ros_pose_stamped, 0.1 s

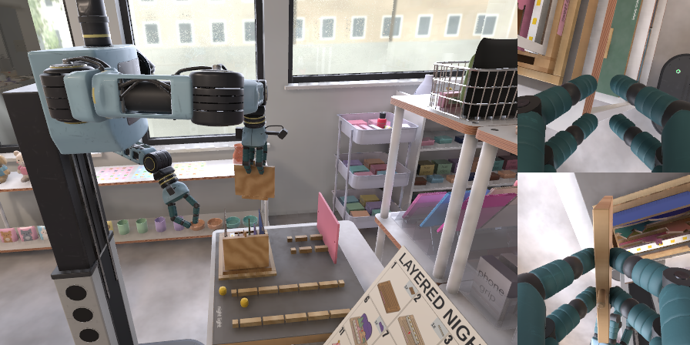R 424 -4 269, 1 9 -100, -29 -95 -9, 3, tips 19 -10 129, 19 9 130, -19 10 130, -19 -10 130. L 215 35 82, 43 -40 -81, -90 -22 -37, 9, tips 19 13 131, 19 -13 131, -19 -13 131, -19 13 131. Base. Camera 352 -891 637, 8 92 -39, 99 -10 -2
right_pose: {position: {x: 0.4239, y: -0.0043, z: 0.2694}, orientation: {x: -0.988, y: 0.148, z: 0.003, w: 0.046}}
right_gripper: {position: 0.0031}
right_thumb: {thumb_x: 0.0186, thumb_y: -0.0098, thumb_z: 0.1294}
right_index: {index_x: 0.0186, index_y: 0.0095, index_z: 0.1300}
right_middle: {middle_x: -0.0186, middle_y: 0.0096, middle_z: 0.1305}
right_ring: {ring_x: -0.0186, ring_y: -0.0097, ring_z: 0.1302}
left_pose: {position: {x: 0.2155, y: 0.0355, z: 0.0817}, orientation: {x: 0.717, y: -0.624, z: 0.310, w: 0.012}}
left_gripper: {position: 0.0093}
left_thumb: {thumb_x: 0.0186, thumb_y: 0.0125, thumb_z: 0.1313}
left_index: {index_x: 0.0186, index_y: -0.0130, index_z: 0.1307}
left_middle: {middle_x: -0.0186, middle_y: -0.0128, middle_z: 0.1315}
left_ring: {ring_x: -0.0186, ring_y: 0.0128, ring_z: 0.1307}
base: {forward: 0.0000, left: 0.0000, turn_left: 0.000}

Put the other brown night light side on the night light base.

right_pose: {position: {x: 0.3908, y: 0.0082, z: 0.2542}, orientation: {x: -0.999, y: 0.023, z: 0.015, w: 0.039}}
right_gripper: {position: 0.0000}
right_thumb: {thumb_x: 0.0186, thumb_y: 0.0128, thumb_z: 0.1158}
right_index: {index_x: 0.0186, index_y: -0.0260, index_z: 0.1032}
right_middle: {middle_x: -0.0186, middle_y: -0.0270, middle_z: 0.1026}
right_ring: {ring_x: -0.0186, ring_y: 0.0265, ring_z: 0.1026}
left_pose: {position: {x: 0.2155, y: 0.0356, z: 0.0817}, orientation: {x: 0.717, y: -0.624, z: 0.310, w: 0.012}}
left_gripper: {position: 0.0091}
left_index: {index_x: 0.0186, index_y: -0.0122, index_z: 0.1306}
